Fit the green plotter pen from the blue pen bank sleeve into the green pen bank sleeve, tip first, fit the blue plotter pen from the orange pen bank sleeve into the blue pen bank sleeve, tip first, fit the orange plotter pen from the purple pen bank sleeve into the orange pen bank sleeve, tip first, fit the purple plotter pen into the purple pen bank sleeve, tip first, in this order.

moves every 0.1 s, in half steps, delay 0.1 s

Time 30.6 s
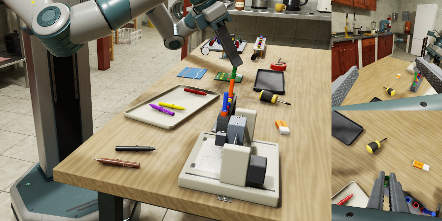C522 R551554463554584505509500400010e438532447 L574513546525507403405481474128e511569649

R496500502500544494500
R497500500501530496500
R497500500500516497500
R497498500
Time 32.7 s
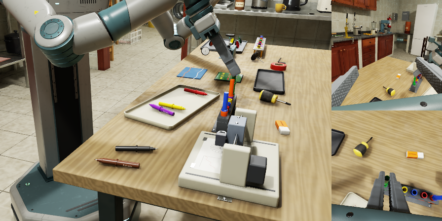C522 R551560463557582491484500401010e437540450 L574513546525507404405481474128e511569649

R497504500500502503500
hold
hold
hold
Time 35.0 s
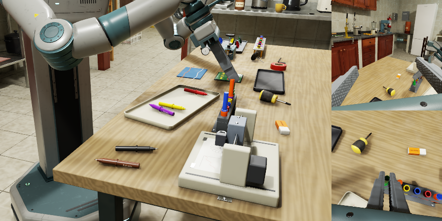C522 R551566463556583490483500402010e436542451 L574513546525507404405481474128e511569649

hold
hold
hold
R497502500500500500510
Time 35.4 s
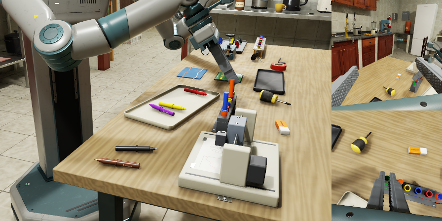C522 R551567463556582490483500402010e436543451 L574513546525507404405481474128e511569649

R497500500500500500507
R497496500
hold
hold
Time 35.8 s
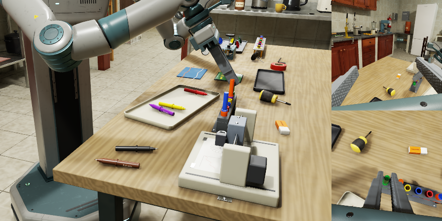C522 R551568463556582490483500402017e436543451 L574513546525507404405480474128e511569649

hold
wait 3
R497484500e506498505
R497466500
R499434501
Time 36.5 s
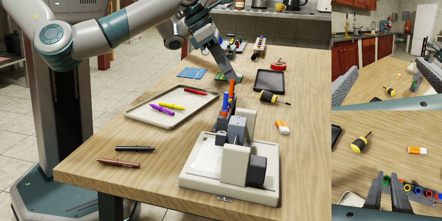C522 R550567463556583490483500402017e436543451 L574513546525507404405481474128e511569649

R497406500500498500500
R495400493500492503500
R492412482500482503503
R486442465500466506500
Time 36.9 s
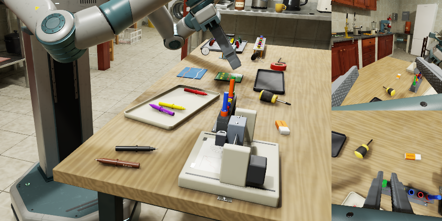C522 R550553463555583491485500401017e439537450 L574513546525507404405481474128e511569649

R481470447499452507505
R474490430500438508500
R471502422499430507505e477464460
R469504418502426504500e483464468
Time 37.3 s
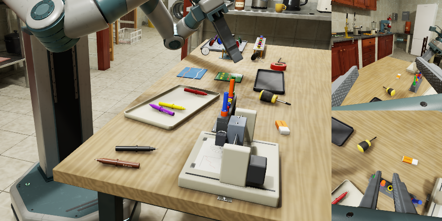C522 R548549454552585505511499401029e437529443 L574513546525507404405481474128e511569649

R469506418503424500500
R471506416503424497500
R471510419503426494500
R473522429504434493500
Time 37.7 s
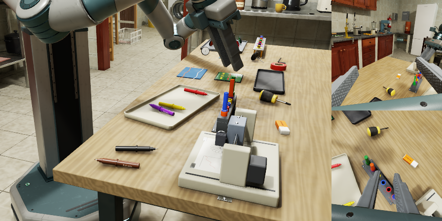C522 R543550441544586527550501414029e434523438 L574513546525507404405481474128e511569649

R476540443505446491503
R483560463504462493500
R489572476501478496500
R494572489
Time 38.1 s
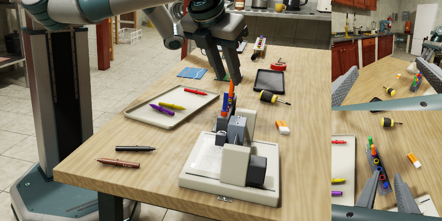C522 R540557432538583542573501432032e438516439 L574513546525507404406481474128e511569649

R494566495499496499500
R496548499
R496530502
hold
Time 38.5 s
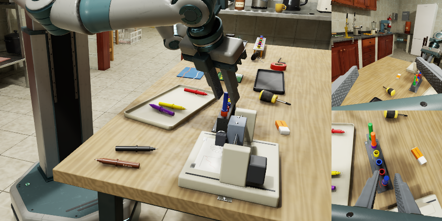C522 R540567431537583543575500434032e439518441 L574513546525507404405481474128e511569649

hold
hold
hold
R497498500500500500468
hold
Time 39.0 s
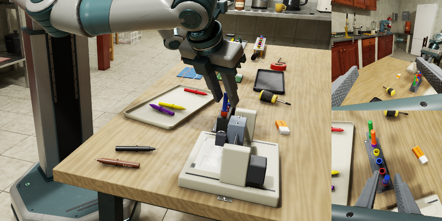C522 R540569431537583542575500434031e439519441 L574513546525507404405481474128e511569649

hold
hold
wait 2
R497484500
R497466500
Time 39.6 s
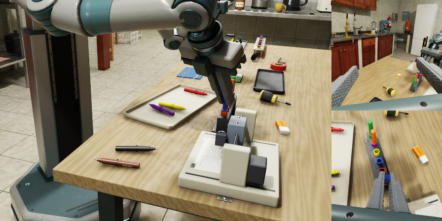C522 R540569431537583543575501434010e439519442 L574513546525507404405481474128e511569649

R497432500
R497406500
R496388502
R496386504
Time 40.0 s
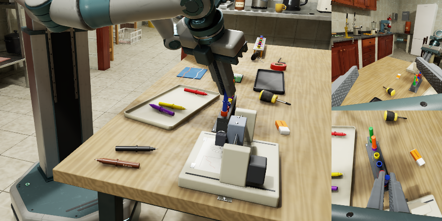C522 R540561431537583542575500434009e439516440 L574513546525507404405481474128e511569649

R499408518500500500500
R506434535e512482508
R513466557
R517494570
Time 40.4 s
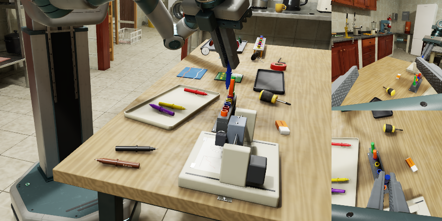C522 R540546433537583542575500434009e439509439 L574513546525507404405481474128e511569649

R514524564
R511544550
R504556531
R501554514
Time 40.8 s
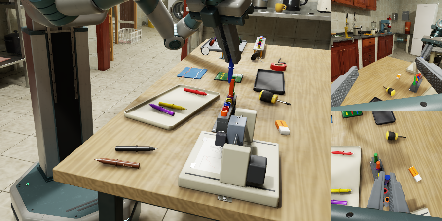C522 R543547443537583542575500434009e440514441 L574513546525507404405481474128e511569649

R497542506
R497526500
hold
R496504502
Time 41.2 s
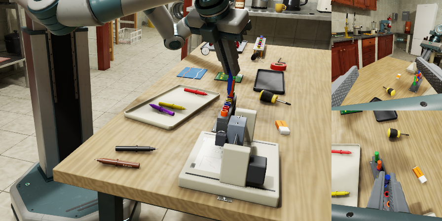C522 R544555444537583542575500434009e440519442 L574513546525507404405481474128e511569649

R496500502
hold
hold
R497506500
R497516500
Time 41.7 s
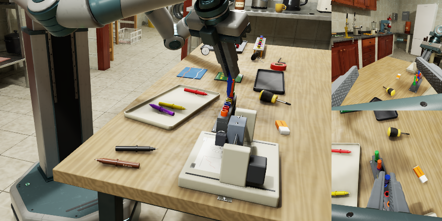C522 R544556444537583542575500434009e439519442 L574513546525507404405481474128e511569649

R497526500501502499500
R497530500
R497528500
R496524502
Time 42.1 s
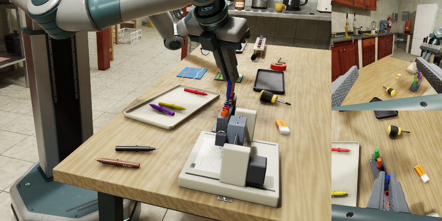C522 R544559444538582542575500433009e439521442 L574513546525507404405480474128e511569649

R496516502
R496510502
R499504501
hold
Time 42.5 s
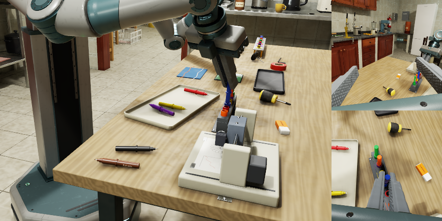C522 R544563444538582542574500433009e438523442 L574513546525507404405481474128e511569649

R497500500
hold
hold
R497506500
R496514499
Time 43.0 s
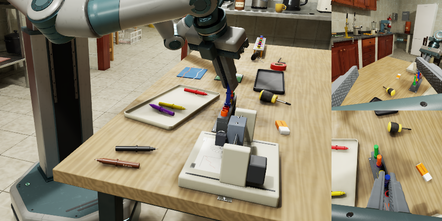C522 R544563444538582542574500433009e439523442 L574513546525507404405481474128e511569649

R496524499
R496526499
R496524499
R496518499
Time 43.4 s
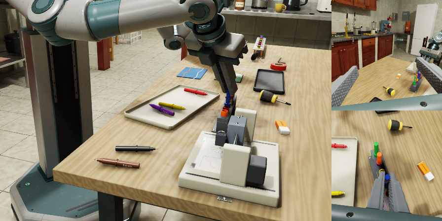C522 R544567444538582543575500433009e438525443 L574513546525507404405481474128e511569649

hold
R497506500
hold
hold
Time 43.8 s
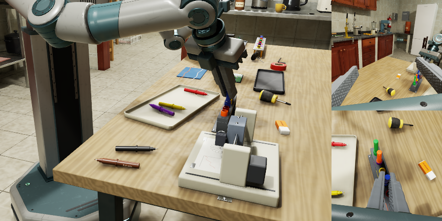C522 R544569444538582543574500433009e438526443 L574513546525507404405481474128e511569649

hold
R496498499
R496500499
R496502499
hold
R496504499
R496506499
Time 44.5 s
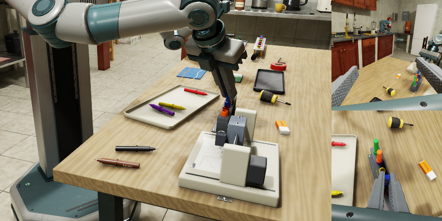C522 R544569444538582543574500433009e438526443 L574513546525507404405481474128e511569649

hold
R497498500500500500500
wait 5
R496496499497500500523
R496494499
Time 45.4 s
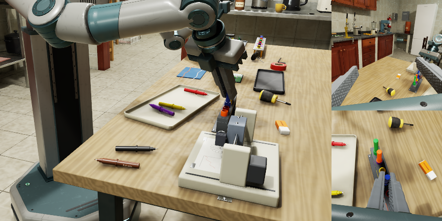C522 R544570444538582543574500433009e438526443 L574513546525507404405481474128e511569649

hold
hold
hold
hold
